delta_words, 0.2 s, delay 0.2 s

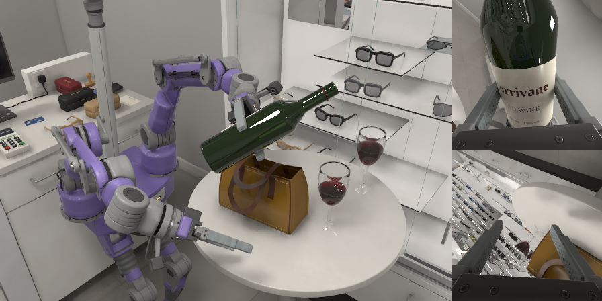R 4 617 623, 88 48 4, -37 61 70, 80. L 38 427 727, 3 3 -100, -46 -89 -4, 71. Camera 1803, -2 53 85, 100 3 0

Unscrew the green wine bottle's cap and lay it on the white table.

R up 1 away 1 tipaway 0 L right 29 up 10 away 89 tipaway 2 tipright 12 close 10
